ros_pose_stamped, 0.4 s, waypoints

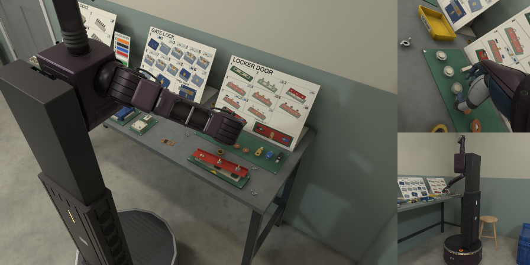R 477 -230 831, 0 -1 -100, 87 50 0, 22, tips 13 15 90, 14 62 91, 5 37 62, -8 34 55, -18 33 50. Base. Camera -410 -749 1803, 59 43 -68, 58 -81 0
pose: {position: {x: 0.4769, y: -0.2302, z: 0.8306}, orientation: {x: 0.501, y: 0.865, z: -0.002, w: 0.002}}
gripper: {position: 0.0217}
thumb: {thumb_x: 0.0129, thumb_y: 0.0148, thumb_z: 0.0902}
index: {index_x: 0.0137, index_y: 0.0618, index_z: 0.0912}
middle: {middle_x: 0.0052, middle_y: 0.0366, middle_z: 0.0618}
ring: {ring_x: -0.0084, ring_y: 0.0336, ring_z: 0.0549}
little: {little_x: -0.0179, little_y: 0.0328, little_z: 0.0500}
base: {forward: 0.0000, left: 0.0000, turn_left: 0.000}

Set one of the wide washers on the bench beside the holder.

pose: {position: {x: 0.4763, y: -0.2296, z: 0.8281}, orientation: {x: 0.502, y: 0.865, z: -0.001, w: 0.003}}
gripper: {position: 0.0218}
thumb: {thumb_x: 0.0139, thumb_y: 0.0158, thumb_z: 0.0902}
index: {index_x: 0.0137, index_y: 0.0628, index_z: 0.0912}
middle: {middle_x: 0.0052, middle_y: 0.0366, middle_z: 0.0628}
ring: {ring_x: -0.0084, ring_y: 0.0336, ring_z: 0.0550}
little: {little_x: -0.0177, little_y: 0.0321, little_z: 0.0497}
base: {forward: -0.0001, left: 0.0002, turn_left: 0.000}
